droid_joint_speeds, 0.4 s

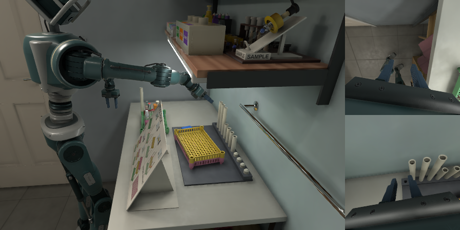R joints 79 27 -99 61 36 -56 -96, 720 -267 196, 69 -31 -65, -41 -91 0, 30. L joints 32 62 -64 117 -125 78 98, 331 270 62, 0 0 -100, 70 -71 0, 46. Torso joints 501. Base. Camera -150 -1090 670, 53 73 -44, 81 -59 0

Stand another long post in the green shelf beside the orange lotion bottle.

[0.07, -0.06, 0.11, -0.41, 0.29, -0.01, -0.33, 0.73, 0.00, 0.00, 0.00, 0.00, 0.00, 0.00, 0.00, 0.58, 0.000, 0.000, 0.000, 0.000]
